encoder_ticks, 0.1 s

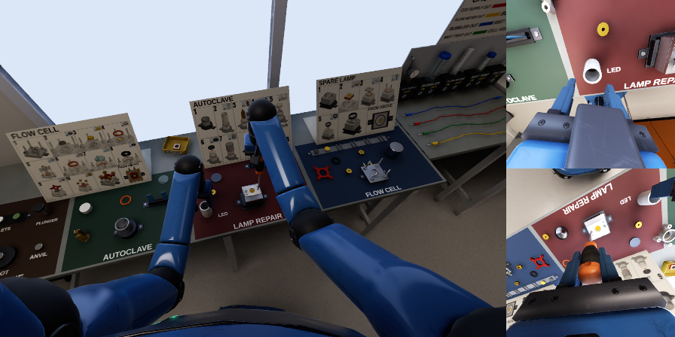R joints -24 36 75 0 -111 21, 586 9 245, 0 0 -100, -6 100 0, 32. L joints 0 10 92 0 -102 -2, 496 214 112, 0 1 -100, -4 -100 -1, 56. Torso joints 845. Base. Camera 102 4 910, 57 3 -82, 6 -100 0
1775,2461,2899,2046,782,2282,32,2043,2158,3095,2043,892,2023,56,845,0,0,2048

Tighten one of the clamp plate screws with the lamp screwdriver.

1773,2462,2899,2045,783,1952,0,2043,2158,3095,2043,892,2023,56,845,0,0,2048
